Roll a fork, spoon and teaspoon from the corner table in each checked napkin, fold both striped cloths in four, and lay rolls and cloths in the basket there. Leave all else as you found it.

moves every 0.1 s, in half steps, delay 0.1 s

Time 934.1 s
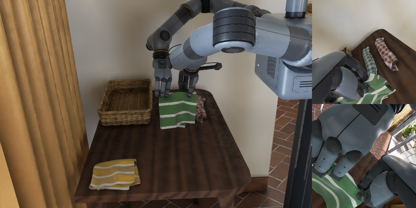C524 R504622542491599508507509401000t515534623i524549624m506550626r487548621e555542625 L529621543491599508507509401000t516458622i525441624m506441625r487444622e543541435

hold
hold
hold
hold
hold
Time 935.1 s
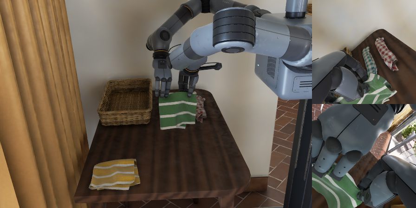C524 R504622542491599508507509401000t515534623i524549624m506550626r487548621e555542625 L529621543491599508507509401000t516458622i525441624m506441625r487444622e543541435

hold
hold
hold
hold
hold
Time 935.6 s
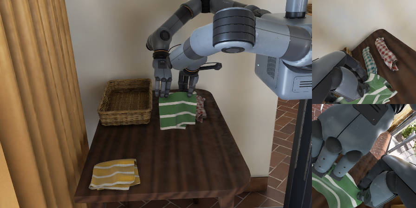C524 R504622542491599508507509401000t515534623i524549624m506550626r487548621e555542625 L529621543491599508507509401000t516458622i525441624m506441625r487444622e543541435

hold
hold
hold
hold
R498514498 L502516498
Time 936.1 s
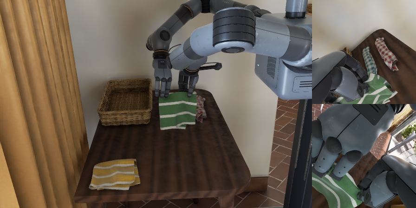C524 R504622542491599508507509401000t515534623i524549624m506550626r487548621e555542625 L529621543491599508507509401000t516458622i525441624m506441625r487444622e543541435

R499530494 L501532494
R497534490 L503534490
R496530486 L502530484
R500524480502498500500 L503526477
R499520474 L503522473502500500500
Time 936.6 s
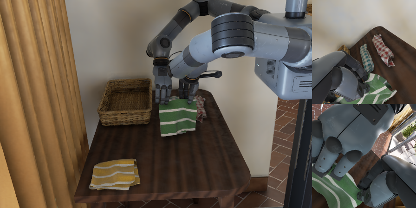C524 R504629539491599508507509401000t515534623i524549624m506550626r487548621e552545624 L529628541491599508507509401000t516458622i525441624m506441625r487444622e543544435

R498518468 L503520470
R498518466 L504518465502500500500
R498518466502500502500 L504518465
R498518466e476496465 L504520465502500500500
R498518468e478498466 L504520467
